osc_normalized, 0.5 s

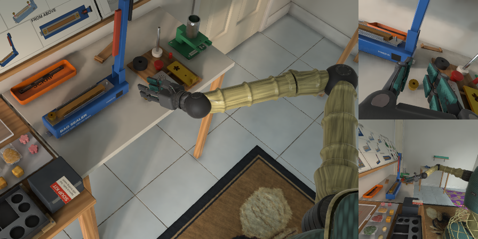R 777 -452 67, 92 -15 -37, -16 -99 0, 36. Base. Camera 307 359 1172, 22 -55 -81, -86 -50 10

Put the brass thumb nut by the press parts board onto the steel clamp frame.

[0.039, -0.012, -0.111, 0.000, 0.000, 0.000, 0.35, 0.000, 0.000, 0.000]
